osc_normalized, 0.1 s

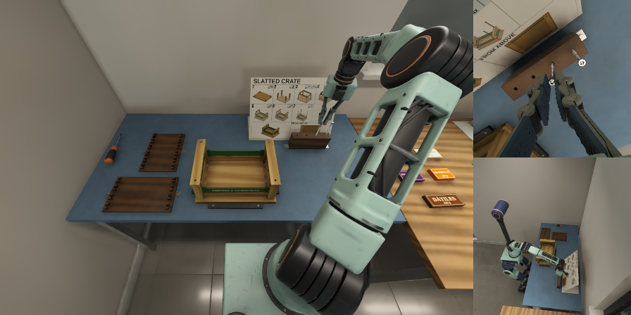R 599 -243 170, 0 -1 -100, -34 -94 1, 9. Base. Head 0 53. Camera -6 135 688, 61 0 -79, 0 -100 0

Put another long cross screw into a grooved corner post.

[0.000, 0.001, 0.063, 0.000, 0.000, 0.000, 0.99, 0.000, 0.000, 0.000, 0.000, 0.000]
